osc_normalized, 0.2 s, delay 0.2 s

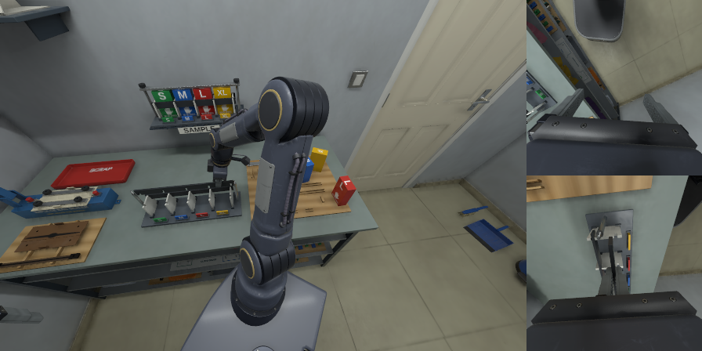R 366 -385 183, 21 13 -97, -56 83 -1, 5. L 409 175 302, 0 0 -100, 0 100 0, 110. Base. Head -63 49. Camera 7 -70 737, 29 -59 -75, -89 -45 0

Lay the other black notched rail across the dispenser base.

[0.005, 0.015, -0.089, 0.000, 0.000, 0.000, 1.00, 0.000, 0.000, 0.000, 0.000, 0.000, 0.000, -1.00, 0.000, 0.000, 0.000, 0.000, 0.000]
